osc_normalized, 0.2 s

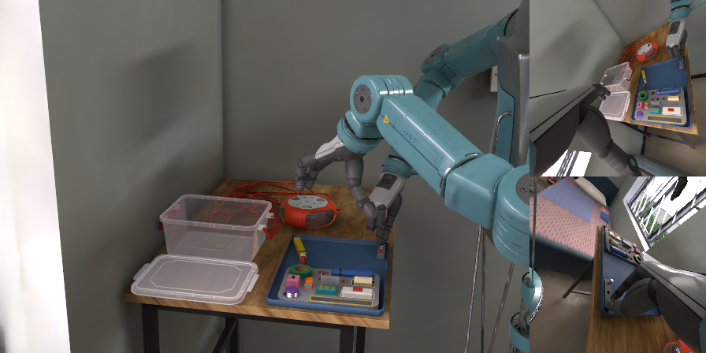R 332 -142 33, 2 3 -100, 52 86 3, 0, tips 15 38 124, 16 55 126, 6 43 71. L 405 216 225, 0 0 -100, -71 71 0, 96, tips 15 36 106, 21 -129 107, 4 -130 108. Base. Camera 320 1250 598, 18 -94 -30, -98 -19 1

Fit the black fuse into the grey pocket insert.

[0.000, 0.001, 0.044, 0.000, 0.000, 0.000, 1.00, 0.000, 0.000, 0.000, 0.000, 0.000, 0.000, 0.002, 0.000, -0.006, 0.000, 0.000, 0.000, 0.000, 0.000, 0.000, -1.00, 0.000, 0.000, 0.000, 0.000, 0.000, 0.000, 0.000, 0.000, 0.000, 0.000, 0.000, 0.000]
